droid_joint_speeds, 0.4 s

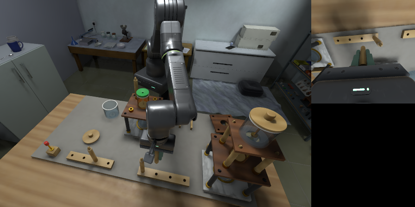R joints -40 60 51 0 68 18, 613 383 149, 1 0 -100, 39 -92 0, 16. Torso joints 473. Base. Camera 837 521 655, -62 -41 -67, -57 82 2

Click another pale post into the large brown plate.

[-0.02, -0.53, 0.59, 0.00, -0.05, 0.02, 1.00, 0.000, 0.000, 0.000, 0.000]
